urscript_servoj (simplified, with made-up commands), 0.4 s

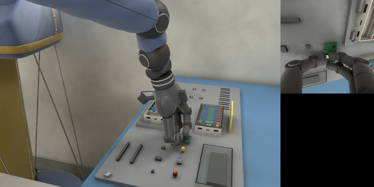R joints 91 61 -112 114 -52 -15 61, 725 -334 29, 29 17 -94, 19 95 23, 0, tips 0 -12 158, 15 12 161, -15 7 159. Torso joints 722. Base. Camera 739 -1048 433, -17 92 -36, 98 18 0
servoj([1.5822, 1.0624, -1.9494, 1.9851, -0.9016, -0.2556, 1.0595])
rq_move(255)
set_thumb([0.000, -0.012, 0.158])
set_index([0.015, 0.012, 0.161])
set_middle([-0.015, 0.007, 0.159])
set_torso([0.722])
set_base([0.000, 0.000, 0.0000])

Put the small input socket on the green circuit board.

servoj([1.5827, 1.0650, -1.9488, 1.9845, -0.9097, -0.2475, 1.0600])
set_thumb([0.000, -0.010, 0.157])
set_index([0.015, 0.007, 0.158])
set_middle([-0.015, 0.008, 0.159])
set_base([0.000, 0.000, -0.0001])
